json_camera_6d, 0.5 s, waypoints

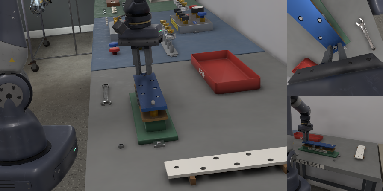R 0 -69 1280, 10 94 34, -95 -2 32, 19. Base. Camera 454, -9 -94 -34
{"arm": {"position": [0.000, -0.069, 1.280], "rotation": [-0.302, 0.354, -0.885, -0.948, -0.017, 0.317], "gripper": 0.019}, "base": [0.000, 0.000, 0.000]}

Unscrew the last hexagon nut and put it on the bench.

{"arm": {"position": [0.000, -0.069, 1.279], "rotation": [-0.980, 0.146, -0.137, -0.177, -0.317, 0.932], "gripper": 0.019}, "base": [0.000, 0.000, 0.000]}
